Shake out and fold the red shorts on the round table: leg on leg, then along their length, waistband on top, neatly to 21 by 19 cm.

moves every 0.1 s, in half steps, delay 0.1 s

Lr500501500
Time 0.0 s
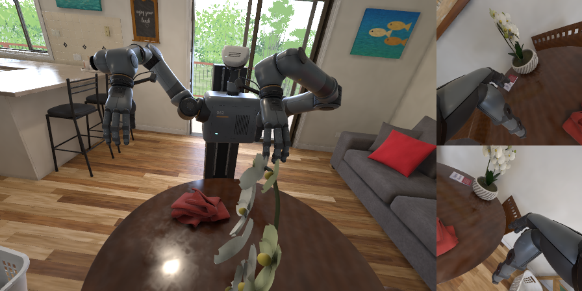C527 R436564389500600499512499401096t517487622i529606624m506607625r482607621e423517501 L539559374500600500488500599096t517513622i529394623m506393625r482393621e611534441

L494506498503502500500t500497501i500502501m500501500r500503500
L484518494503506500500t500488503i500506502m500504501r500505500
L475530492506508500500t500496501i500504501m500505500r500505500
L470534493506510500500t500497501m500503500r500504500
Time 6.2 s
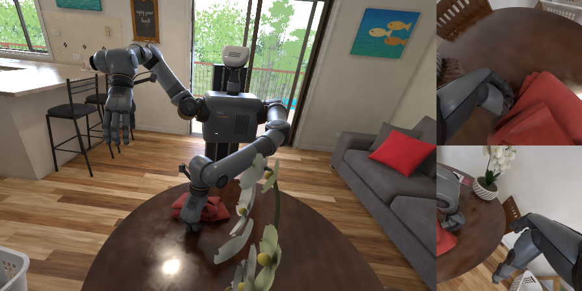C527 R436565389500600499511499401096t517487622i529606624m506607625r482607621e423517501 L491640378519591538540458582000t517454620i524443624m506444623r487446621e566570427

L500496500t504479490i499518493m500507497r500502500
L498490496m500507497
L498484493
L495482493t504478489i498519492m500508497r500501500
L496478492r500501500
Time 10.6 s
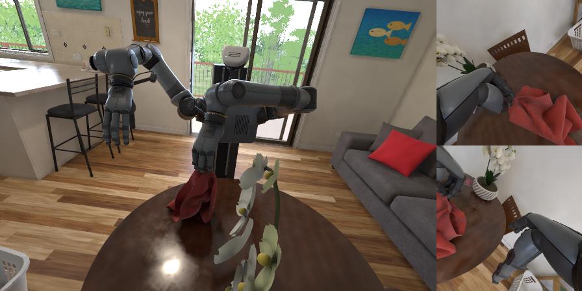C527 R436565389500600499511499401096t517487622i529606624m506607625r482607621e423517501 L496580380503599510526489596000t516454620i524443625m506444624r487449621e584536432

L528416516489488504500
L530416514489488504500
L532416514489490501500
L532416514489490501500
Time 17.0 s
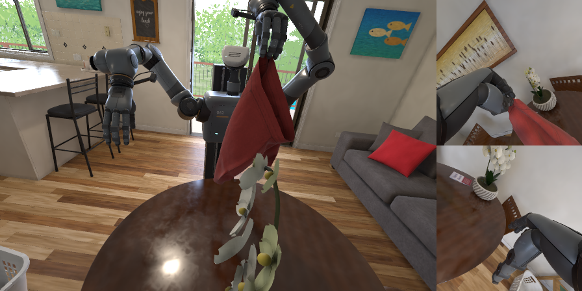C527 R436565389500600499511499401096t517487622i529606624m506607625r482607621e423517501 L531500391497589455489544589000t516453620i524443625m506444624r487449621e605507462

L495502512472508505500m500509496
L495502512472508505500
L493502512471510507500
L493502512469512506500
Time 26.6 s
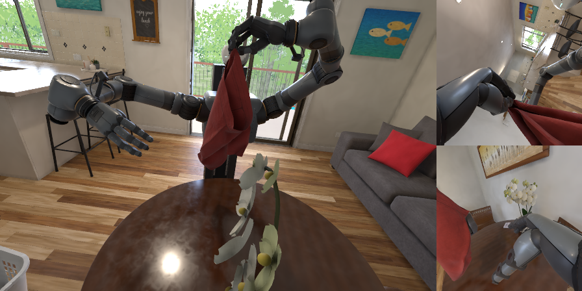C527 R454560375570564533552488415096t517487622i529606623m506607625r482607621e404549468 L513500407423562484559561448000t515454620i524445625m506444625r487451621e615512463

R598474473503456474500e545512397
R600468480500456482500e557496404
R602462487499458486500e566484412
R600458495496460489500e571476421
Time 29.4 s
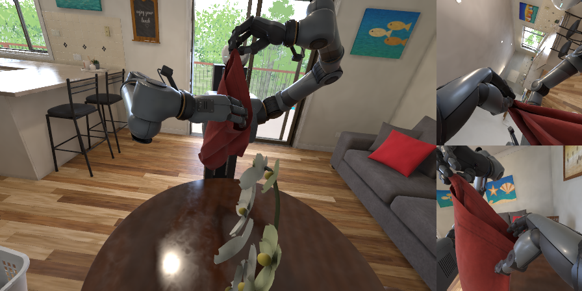C527 R511544385537555574593471475073t517502624i528591625m506593625r483591621e432538432 L514500407423561484559561448000t515454620i524445625m506444625r487451621e614512463

R507510516t500503500i500497500m500495500r500495500
R507510516t500503500i500497500m500495500r500496500
R507510516t500503500i499494500m500495500r500495500
Rt500503500i500497500m500495500r500495500
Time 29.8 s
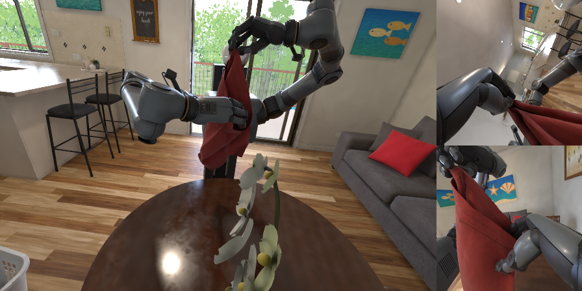C527 R512545388537555574593471475066t517505624i527588625m506587625r484586621e430538433 L514500407423561484559561448000t515454620i524445625m506444625r487451621e614512463

R502504501t499506500i500495500m500495500r500495500
R500504497t499509500m500495500r500495500
R498504496t500505500i499494500m500495500r500495500
R498502496t500503500m500495500r500495500
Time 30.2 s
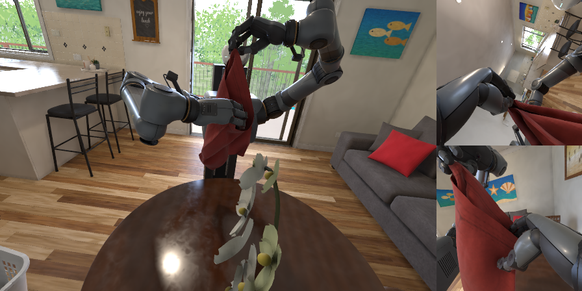C527 R512547389537555574593471475054t517512624i527583625m506581625r484580621e430538433 L514500407423561484559561448000t515454620i524445625m506444625r487451621e614512463

R500502497t500503500i499494500m500495500r500495500
R500502497i500495500m500495500r500496500
R501502496t500506500i499494500m500495500r500495500
R501504496i499494500m500495500r500495500
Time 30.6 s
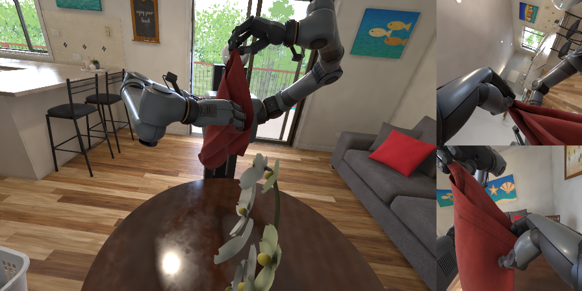C527 R512547388537556574592471475044t517515624i526576625m506575625r485574621e430538433 L514500407423561484559561448000t515454620i524445625m506444625r487451621e614512463

R500504497t500506500i499493500m500495500r500495500
R498504496t500505500i499493500m500495500r500495500
R500504494t500507500i499493500m500495500r500495500e507494498
R501504493m500495500r500495500
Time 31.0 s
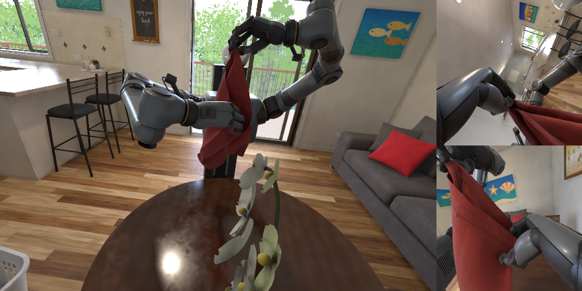C527 R512548387537555574593472475029t517522624i525567625m506568625r486567621e431538432 L513500407423561484559561448000t515454620i524445625m506444625r487451621e614512463

R499504492t500506500i499494500m500495500r500495500
R498506493t500506500m500494500r500495500
R498506493t500506500i499494500m500494500r500495500
R500504494t500506500m500494500r500495500
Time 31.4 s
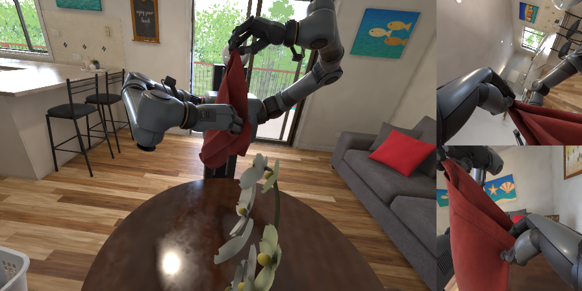C527 R512549385537555574593471475017t517528624i525562625m506563625r486562621e432539431 L514500407423561484559561448000t515454620i524445625m506444625r487451621e614512463

R501502496t500506499i500497499
Rt501510497i499493498m500497499r501494500
Rt502520493i499487495m500494497r501493500
Rt503526489i499483493m500492496
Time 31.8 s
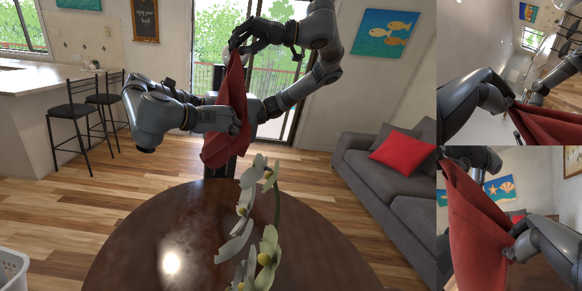C527 R512550384537555574593471475003t517537622i524556624m506557624r487557621e433539431 L514500407423561484559561448000t515454620i524446625m506444625r487451621e614512463

Rt503525488i499484493m500492496
Rt504525488r500498500
Rt504525488i499483493
Rm500494498r500498500
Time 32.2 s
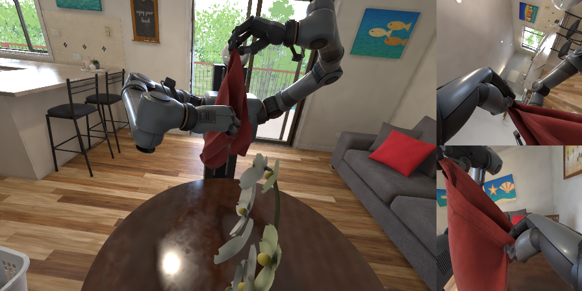C527 R512550384537555574593471475000t516541621i524554624m506554623r487551621e433539431 L514500407423561484559561448000t515454620i524446625m506444625r487451621e614512463

Rt505526487i499482492m500493498
Rr500498500
Ri498481492m500493497
Rt505527487m500493497r500498500
hold
Rt505528486i498481491m500492497
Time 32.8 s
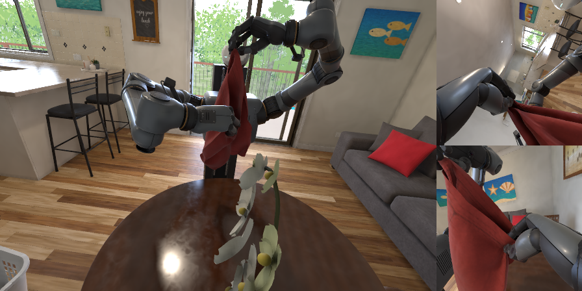C527 R512550384537555574593471475000t516541622i524553625m506553623r487549621e433539431 L514500407423561484559561448000t515454620i524446625m506444625r487451621e614512463

hold
Rt505529486r500499500 L502498501
R499498502499500502500i498480491m500492496 L506500502500496506500
R496496502496502502500 L507500504501492511500e520500520
R495496503493502502500m500491496 L512500505501490514500
R495494506492502501500 L513498506503488515500
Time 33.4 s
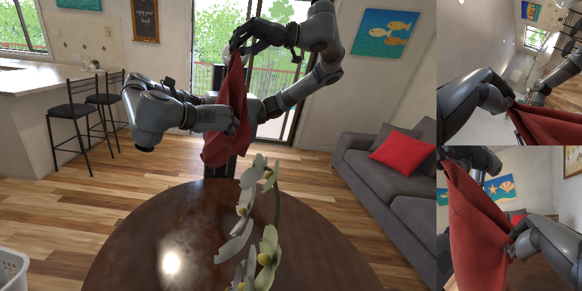C527 R511549384537557574593472475000t516541622i524552625m506552624r487548621e432538431 L514501407421558482558564450000t515454620i524445625m506444625r487451621e617513465

R493494505492502501500t505530485i498480490 L513502503504486517500
R495494503492502501500 L513502503504486517500
R495494503492502501500 L515502504504484517500
R493492505490504502500i498479490 L516502506504484517500
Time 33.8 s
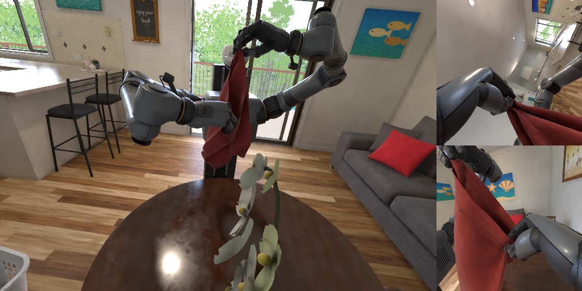C527 R510548385538562569592471475000t516541623i524552625m506552624r487548621e430537434 L517500408416548475554573458000t515454620i524445625m506444625r487451621e625516471

R491490505490504502500 L518502507507482516500
R489490507490502502500 L518502507509480518500
R489490507490502502500 L519502505510478519500
R489490507487504503500 L519502505510478519500
